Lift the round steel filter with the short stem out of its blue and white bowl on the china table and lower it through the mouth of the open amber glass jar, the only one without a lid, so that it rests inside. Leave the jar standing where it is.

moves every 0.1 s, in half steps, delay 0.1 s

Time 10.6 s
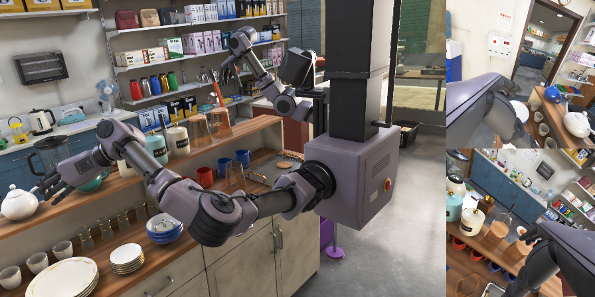C521 R499558610500600500432500573096t515488623i526605624m505606625r484606622l460602603e554574563 L381581444435560546562508578096t515512623i526395624m505394625r484394622l460398603e483589392

hold
B500500495
B500500481
B500500463
B500500448
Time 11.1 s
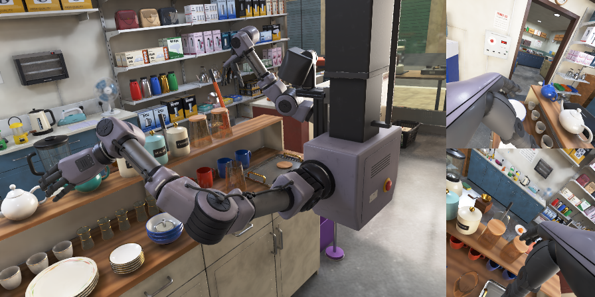C521 R504558612500600500435500576096t515488623i526605624m505606625r484606622l460602603e556574564 L380581451436560548565508576096t515512623i526395624m505394625r484394622l460398603e481589395

B500500439
B500500435
B500500441
B500500451
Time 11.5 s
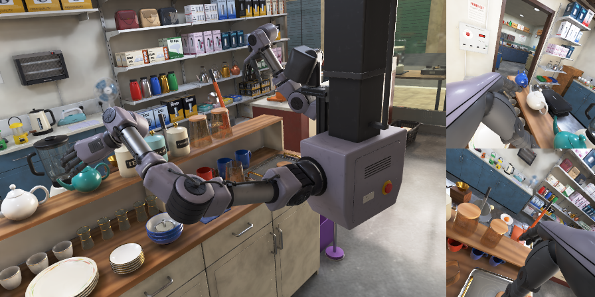C521 R528558626500600500449500586096t515488623i526605624m505606625r484606622l460602603e570575569 L378581489446561559577508563096t515512623i526395624m505394625r484394622l460398603e468589414

B500500467
B500500484
hold
hold
